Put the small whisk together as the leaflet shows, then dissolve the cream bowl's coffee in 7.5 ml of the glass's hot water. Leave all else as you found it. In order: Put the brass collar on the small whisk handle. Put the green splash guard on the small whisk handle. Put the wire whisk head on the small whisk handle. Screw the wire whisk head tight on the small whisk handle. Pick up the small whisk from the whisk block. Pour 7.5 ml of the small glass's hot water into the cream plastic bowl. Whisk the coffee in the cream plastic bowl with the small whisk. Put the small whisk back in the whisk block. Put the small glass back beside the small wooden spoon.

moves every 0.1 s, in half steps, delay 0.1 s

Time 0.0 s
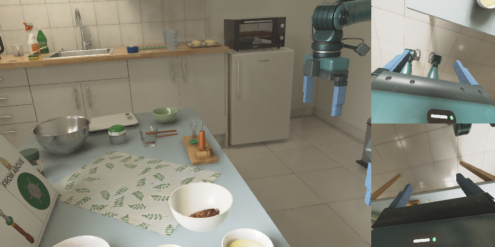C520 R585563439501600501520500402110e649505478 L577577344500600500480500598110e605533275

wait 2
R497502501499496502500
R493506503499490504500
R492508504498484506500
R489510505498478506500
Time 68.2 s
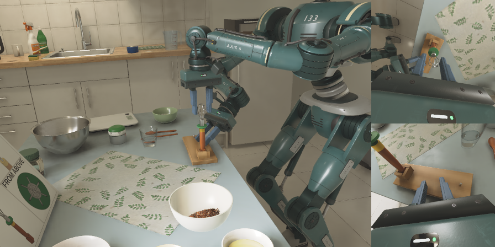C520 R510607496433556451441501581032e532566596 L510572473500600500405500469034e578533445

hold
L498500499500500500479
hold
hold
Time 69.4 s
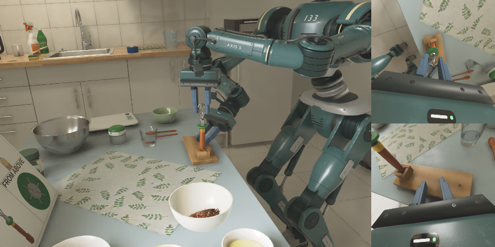C520 R510607496433556451441501581032e532566596 L510572473500600500413500550024e579531445

L498502499498604499500
L498502499499606497500e500490500
L498502499499606497500
L500502500500604500500
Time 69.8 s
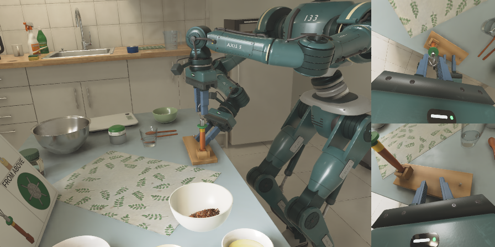C520 R510607496433556451441501581032e532566596 L510572473500600500476500597024e578529445

L500502500500606500500
L500502500500606500500
L498502499498606499500e497490501
L498502499499604497500
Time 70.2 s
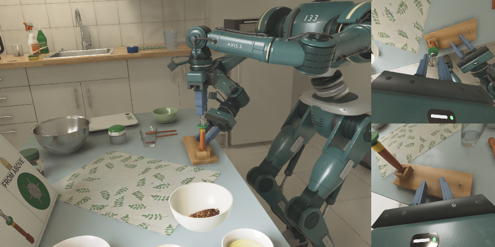C520 R510607496433556451441501581032e532566596 L510572473499600500553500585024e579528444

L498502499501604498500
L500502500500604500500
L500502500500606500500e502492497
L500502500500604500500
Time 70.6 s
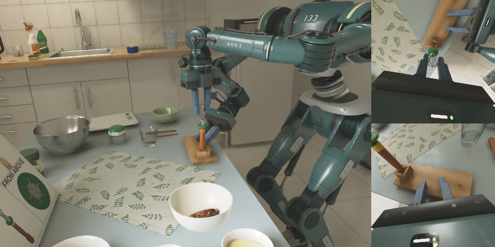C520 R510607496433556451441501581032e532566596 L510572473500600500598500520024e579527444

L498502499500604500500
L498502499501604498500
L498502499499606497500
L500502500500606500500e498490499
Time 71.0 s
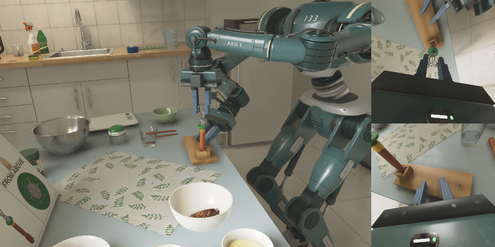C520 R510607496433556451441501581032e532566596 L510572473500600500582500443024e579527444

L500502500500604500500
L498502499500606500500
L497502501501608498500
L497502501501598498500
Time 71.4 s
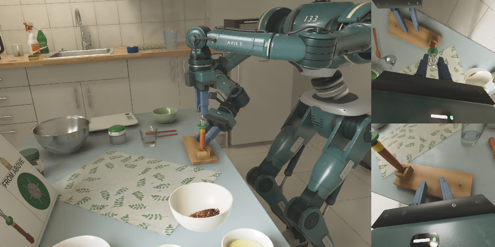C520 R510607496433556451441501581032e532566596 L510572473500600500516500401024e579526444

L500502500500562500500
L500502500
hold
hold
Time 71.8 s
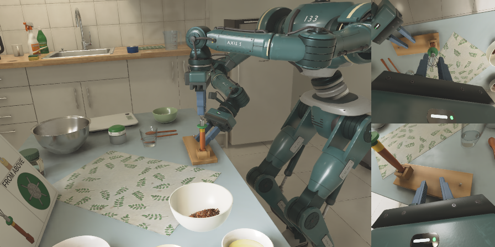C520 R510607496433556451441501581032e532566596 L510572473500600499480499402024e579526444

hold
hold
L498504499
hold
hold
L500504500502502501510
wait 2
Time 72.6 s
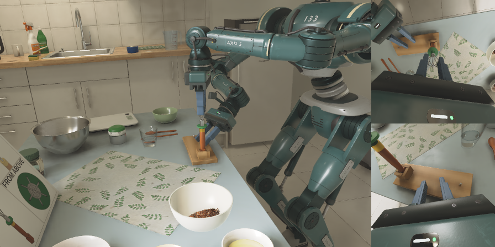C520 R510607496433556451441501581032e532566596 L510572473500600500480500402032e579526444

hold
L498500499501494498500
L498500499500462500500
L498502499500428500500e500498500
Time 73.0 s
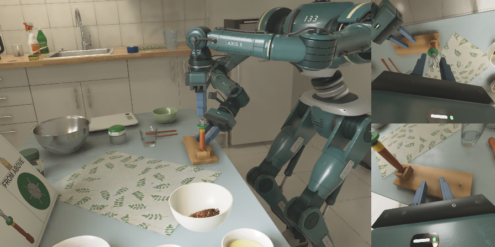C520 R510607496433556451441501581032e532566596 L510572473500600500486500401034e579526444

L498502499500412500500
L498502499500410500500
L499502502500410500500
L499500502500416500500e500496500
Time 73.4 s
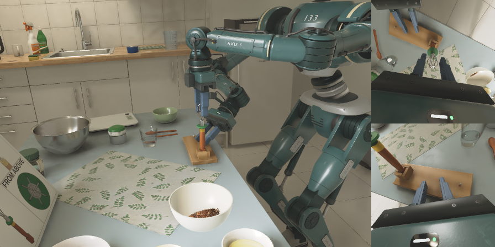C520 R510607496433556451441501581032e532566596 L510573473500600500549500413034e579527444

L500500500500448500500
L498500499500482500500
L498502499
hold
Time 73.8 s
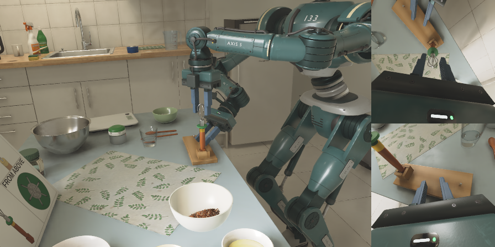C520 R510607496433556451441501581032e532566596 L510572473500600500575500433034e579526444

L498502499500502500480
hold
L500500500500500500500
hold
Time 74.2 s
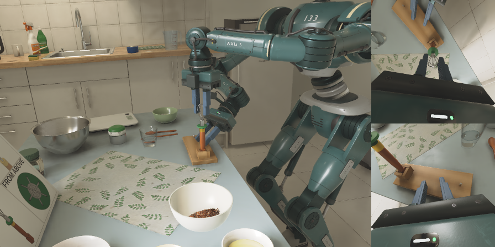C520 R510607496433556451441501581032e532566596 L510572473500600500574500433024e579526444

L498500499500506500500
L498500499500540500500
L498500499500570500500
L500500500500554500500
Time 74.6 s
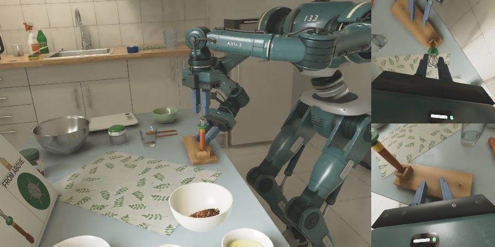C520 R510607496433556451441501581032e532566596 L510572473500600500560500420024e579526444

L500500500500522500500
hold
hold
hold
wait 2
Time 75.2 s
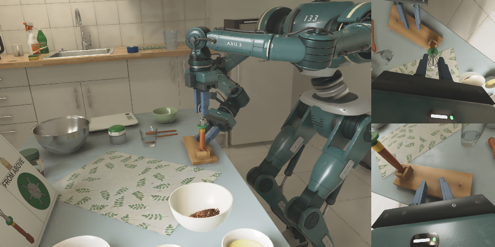C520 R510607496433556451441501581032e532566596 L510572473500600500547500412025e579526444

hold
R517498514 L498500499500502500515
R530480527 L498494499
R515458532 L500472500
R492446533 L502450501501502503500
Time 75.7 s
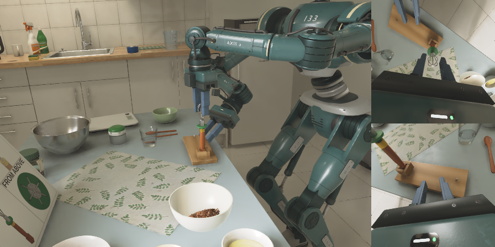C520 R514602501434557452441500581032e531564600 L510570473500600500546500411040e579525444

R466442535 L516454498504510519500
R448438535500500500540 L531472494507518536500
R444448525500500500540 L541494489505524549500
R443460520500498500540 L544508491503528560500e619528417
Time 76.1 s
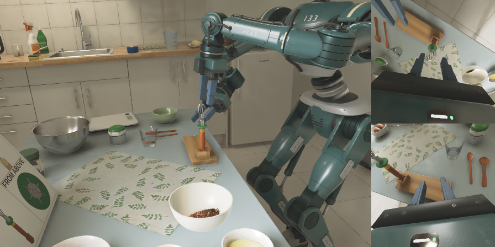C520 R504590508434557452441500581045e526556608 L516563472475597504534513407040e592526432

R446472516500494500540 L538524494501528566500
R444478511500492500533 L527538496498530571500
R448486506500490500500 L517546500494528569500
R452490504500490500500 L512548501492522562500
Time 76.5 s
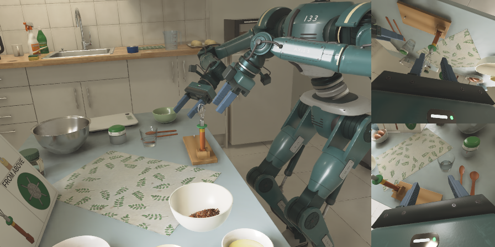C520 R492585510437557448437500577081e525550614 L522570470431572512504520402040e620536419

R454494503500492500500 L508546503491516559500
R461496500500494500500 L505538503491514552500
R467496502500494500500 L503532502491510545500
R469496503500494500500 L502528501491508542500
